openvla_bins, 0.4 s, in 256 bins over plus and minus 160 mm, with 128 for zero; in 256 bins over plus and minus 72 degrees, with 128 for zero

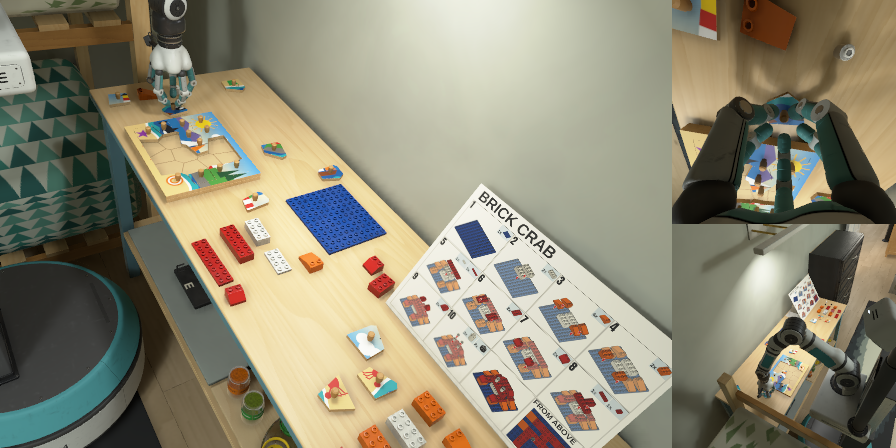R -438 -340 1384, -16 73 66, 98 21 2, 31, tips 0 -23 146, 21 -7 147, 15 20 146, -13 19 147, -22 -7 147. Base. Camera 792, 16 -73 -67

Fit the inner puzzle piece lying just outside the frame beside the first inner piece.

125 138 137 128 128 128 28 128 132 128 123 130 128 125 125 128 131 123 128 133 130 128 128 128 128
